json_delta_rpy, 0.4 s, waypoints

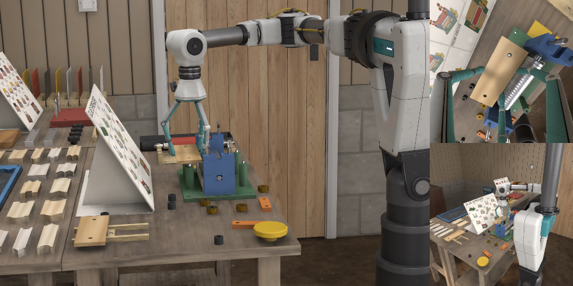R 447 -432 99, 1 0 -100, -100 2 -1, 79, tips 0 -51 199, 38 23 199, -36 23 199. Base. Camera 632 1458 588, -13 -96 -24, -99 14 -2

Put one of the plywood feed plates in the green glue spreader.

{"arm": {"position": {"x": -2.0, "y": 1.1, "z": -7.0}, "grip": 0.37, "thumb": {"thumb_x": 0.0, "thumb_y": 14.1, "thumb_z": -1.2}, "index": {"index_x": -2.6, "index_y": -10.3, "index_z": -1.0}, "middle": {"middle_x": 2.9, "middle_y": -10.9, "middle_z": -1.0}}, "base": {"forward": 0.0, "left": -0.1, "turn_left": 0.0}}
